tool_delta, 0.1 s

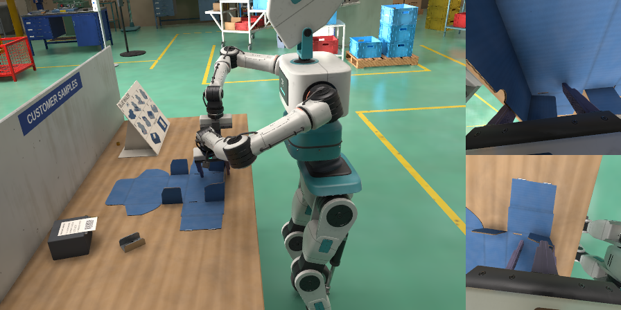R -105 726 1542, -1 100 0, 100 1 0, 0. L -123 798 1507, 4 86 51, -100 5 -1, 99. Base. Camera 820, -3 43 90, 100 6 0

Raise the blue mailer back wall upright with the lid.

R501501505499500500501 L507501509503501499501 B500500500
